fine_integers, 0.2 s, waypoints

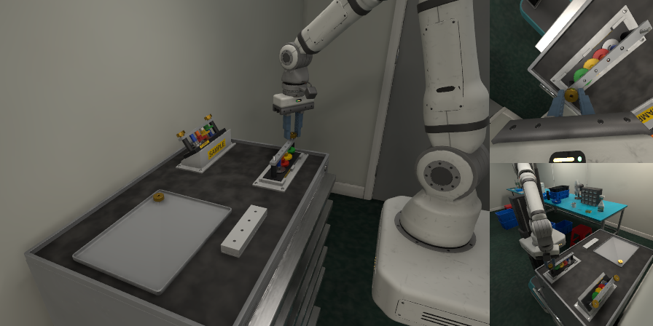R 447 -167 84, 0 0 -100, 65 76 0, 26. Base. Camera 207 726 457, 36 -81 -46, -92 -40 -2
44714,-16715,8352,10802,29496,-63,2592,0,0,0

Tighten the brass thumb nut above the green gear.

44684,-16741,8366,10819,29491,-60,45,-4,0,0
